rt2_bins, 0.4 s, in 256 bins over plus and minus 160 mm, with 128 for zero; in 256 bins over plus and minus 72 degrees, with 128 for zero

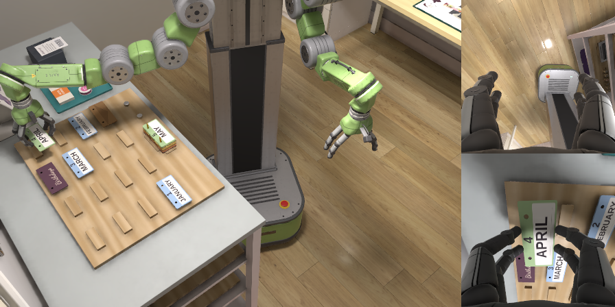R 117 -763 92, 0 -1 -100, -50 86 -1, 54, tips 18 -34 146, 18 35 147, -18 36 147, -18 -34 147. L 394 234 99, 0 0 -100, 0 -100 0, 126, tips 18 74 147, 18 -74 147, -18 -74 147, -18 74 147. Base. Camera 1338 -324 1285, -64 11 -76, 20 98 -2

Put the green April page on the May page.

0 135 206 130 128 128 126 177 128 128 128 128 128 128 128 128 128 128 128 128 128 128 128 128 128 128 0 128 128 128 128 128 128 128 128 128 128 128 128 128 128 128
